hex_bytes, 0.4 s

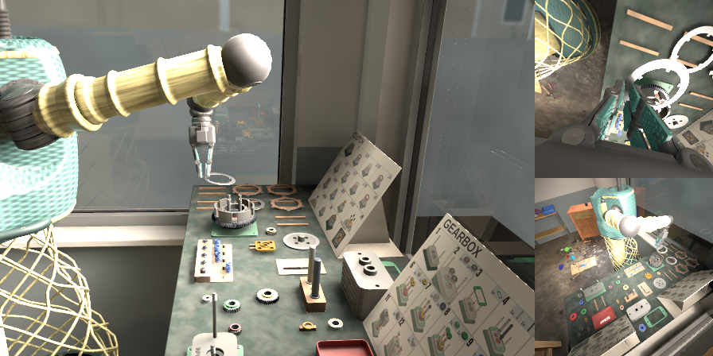R -189 489 1423, 6 95 -29, 100 -4 9, 11. Base. Camera 640, 1 33 94, 100 -3 0

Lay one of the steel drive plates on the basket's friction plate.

424A069748FF7F57B0F04800800800
